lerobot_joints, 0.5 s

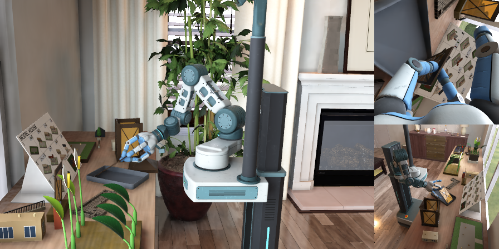R joints 125 -88 40 131 -59 -17 -43, 425 -137 105, 79 43 -44, 57 -21 80, 0, tips 0 -9 157, 97 0 156, 0 9 157, -97 0 156. Torso joints 572. Base. Camera 269 1534 673, -6 -97 -24, -100 6 3
{"j1.pos": 124.9, "j2.pos": -87.6, "j3.pos": 39.9, "j4.pos": 130.7, "j5.pos": -59.0, "j6.pos": -16.5, "j7.pos": -43.0, "grip.pos": 0, "thumb_x.pos": 0.0, "thumb_y.pos": -8.6, "thumb_z.pos": 156.7, "index_x.pos": 97.4, "index_y.pos": 0.0, "index_z.pos": 155.9, "middle_x.pos": 0.0, "middle_y.pos": 8.8, "middle_z.pos": 156.9, "ring_x.pos": -96.9, "ring_y.pos": 0.0, "ring_z.pos": 155.7, "t1.pos": 572.3, "forward.pos": 0.0, "left.pos": 0.0, "turn_left.pos": 0.0}

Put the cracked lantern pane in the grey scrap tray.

{"j1.pos": 117.1, "j2.pos": -89.9, "j3.pos": 29.7, "j4.pos": 131.2, "j5.pos": -41.7, "j6.pos": -7.2, "j7.pos": -38.1, "grip.pos": 11, "thumb_x.pos": 0.0, "thumb_y.pos": -23.3, "thumb_z.pos": 156.8, "index_x.pos": 107.4, "index_y.pos": 0.0, "index_z.pos": 150.9, "middle_x.pos": 0.0, "middle_y.pos": 24.2, "middle_z.pos": 156.7, "ring_x.pos": -106.4, "ring_y.pos": 0.0, "ring_z.pos": 151.3, "t1.pos": 572.3, "forward.pos": 0.0, "left.pos": 0.0, "turn_left.pos": 0.0}
